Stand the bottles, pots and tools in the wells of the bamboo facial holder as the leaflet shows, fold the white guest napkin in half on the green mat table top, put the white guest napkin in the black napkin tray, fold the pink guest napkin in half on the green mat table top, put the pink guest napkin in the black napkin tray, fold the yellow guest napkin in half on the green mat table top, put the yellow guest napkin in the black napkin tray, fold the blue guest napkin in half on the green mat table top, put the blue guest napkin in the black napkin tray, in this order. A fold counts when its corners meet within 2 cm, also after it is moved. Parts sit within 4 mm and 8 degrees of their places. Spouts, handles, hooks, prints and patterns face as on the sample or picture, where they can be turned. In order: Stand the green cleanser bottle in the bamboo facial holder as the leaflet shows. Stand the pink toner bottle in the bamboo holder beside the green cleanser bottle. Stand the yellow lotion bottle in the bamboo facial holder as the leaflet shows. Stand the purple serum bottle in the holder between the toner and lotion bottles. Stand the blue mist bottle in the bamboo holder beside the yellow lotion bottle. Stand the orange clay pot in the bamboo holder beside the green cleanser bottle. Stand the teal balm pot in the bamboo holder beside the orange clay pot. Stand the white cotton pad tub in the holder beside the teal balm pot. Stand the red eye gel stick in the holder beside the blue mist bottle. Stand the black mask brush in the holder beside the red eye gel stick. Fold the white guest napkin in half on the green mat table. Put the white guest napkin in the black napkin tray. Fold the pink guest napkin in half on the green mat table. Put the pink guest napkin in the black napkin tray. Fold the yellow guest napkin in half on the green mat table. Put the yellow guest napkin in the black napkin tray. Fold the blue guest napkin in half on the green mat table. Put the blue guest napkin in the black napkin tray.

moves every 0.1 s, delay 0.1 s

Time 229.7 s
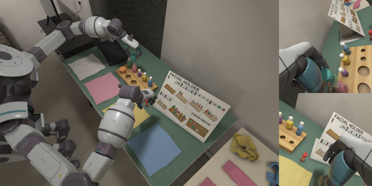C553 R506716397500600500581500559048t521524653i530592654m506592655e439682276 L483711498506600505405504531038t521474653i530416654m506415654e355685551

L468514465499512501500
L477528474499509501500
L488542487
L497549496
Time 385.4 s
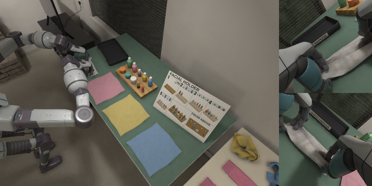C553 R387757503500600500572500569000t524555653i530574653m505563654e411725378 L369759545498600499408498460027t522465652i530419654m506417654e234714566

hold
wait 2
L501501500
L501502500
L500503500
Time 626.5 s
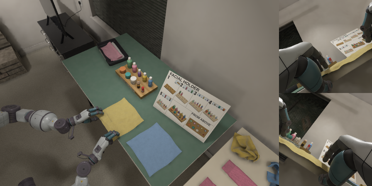C553 R454762362558554561537416540037t521530653i530586655m506587654e399783207 L424764402575555537451583475038t521470653i530411655m506413654e260766411

Rt500501500i500498500m500497500 Lt500501500i500501500
R501500500501500500500t500502500i500496500m500495500 L500500500501500499500t500497500i500504500m500504500
R501500500502500499500t500503500i500495500 L500499500502499499500t500496500i500505500m500505500
R500500500t500504500i500495500m500495500 Li500505500
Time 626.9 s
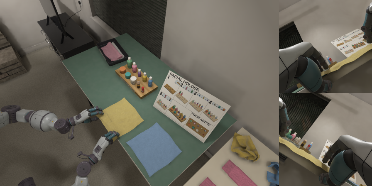C553 R454762362558554561537416539032t521531653i530583655m506584654e399784207 L424763402575554537451584475035t521469653i530413655m506414654e260766411

R499500500t500503500i500496500m500495500 L499499499t500496500i500505500m500505500
R498500499t500503500i500495500m500495500 Lt500496500i500505500m500505500
R498500499t500503500i500495500m500495500 L498500499t500496500i500505500m500505500
Rt500503500i500495500m500495500 L499499499t500496500i500505500m500505500
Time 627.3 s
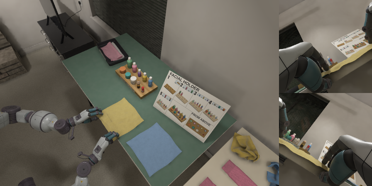C553 R454762362558553562536415538020t522536653i530576655m506577654e397785207 L423763402575554539452584476022t522463653i530421655m506422654e260767411

R499499499t500503500i500495500m500495500 L499499499t500496500i500505500m500505500
R499499499t500504500i500495500m500495500e501498498 L499499499t500496500i500506500m500505500
R498498499i500495500m500495500e501498498 L498499499t499496500i500506500m500505500
R498498500t499504500i500494500m500495500e501499499 L499498498t499495500i500506500m500505500
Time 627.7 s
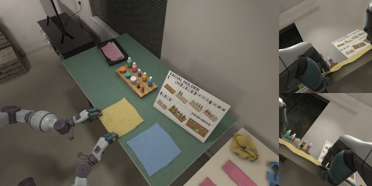C553 R453761362558553562536415538012t522539653i530571655m506571655e398784206 L423763402575554539452584476012t522459653i530426655m506427654e260767411

R497498500t499504500i500494500m500495500e501500500 L500499498t500495500i500506500m500505500
Rt500504501i500494500m500495500e501500500 L500499498t500495500i500506500m500505500
R499499500t500504500i500494499m500494499 L500499499t500495500i500506500m500505500
Rt500505500m500494499 Lt500495500i500507499m500505500
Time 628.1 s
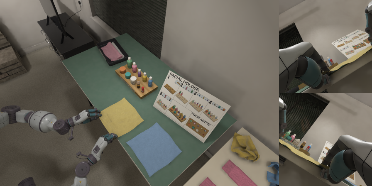C553 R452761362558553562536415538001t521544654i530564655m506566655e398784206 L423762401575554539452584476000t521453653i530433656m506433655e260767411

R500500500t500507499 L500500500t500494500m500506500
Rt500505499m500498499 Lt500493499
Rt501512496i500492497m501494497 L500501500t501492498i499508498m500503498
Rt502520493i499486494m501491495 Lt501488496i499510497m500505497
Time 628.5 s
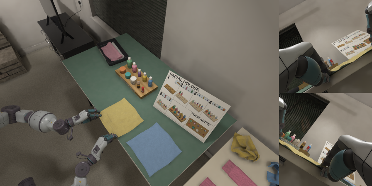C553 R452760362558553562536415538000t521545654i530563655m505565656e398784206 L422761401575553539452585476000t521452655i530435656m506436656e260767411

Rt503526490i499482492m501488494 Lt501489497
hold
Lt501490497i499509497m501504498
Ri494486494
Rt503518494i493489496m501493497
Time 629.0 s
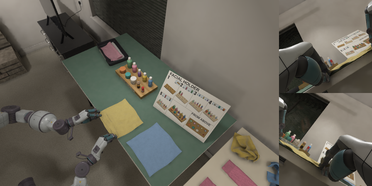C553 R452760362558552562536415538000t520550652i535559654m505562654e398784206 L422761401575553539452585476000t521451654i530435656m506436655e260767411

Rt504513496i495491496m501495498 Li500509497m500504498
Rt505508498i501492497m501496498 Lt501489497
Rt504504499i501495499m501497499 Li500510497m500505498
Rt504505499 Lt501487496i499511496
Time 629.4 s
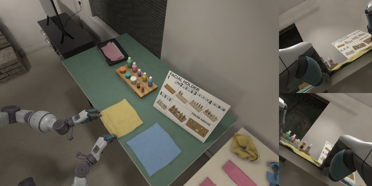C553 R452760362558553562536415538000t518549652i529561654m505562655e398784206 L422761401575553539452585476000t521451654i530435656m506436655e260767411

Lt501489497i499510497
Lt501490497i499508497m500504498
Lt501489496i499509497
Lt501490497i499509497
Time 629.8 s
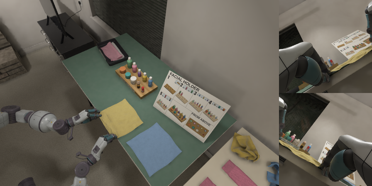C553 R452760362558553562536415538000t519549653i530562655m506562655e398784206 L422761401575553539452585476000t521451654i530435656m505437656e260767411

Lt501489497i499510497
Lt502488496i499510496
R501499501 L500499500t502487496m501505498
R501491501499500501500 L501490500499500501500t502486496i499512496
R502480502498500502500 L502478501498500503500t502485495m501505497e506484512
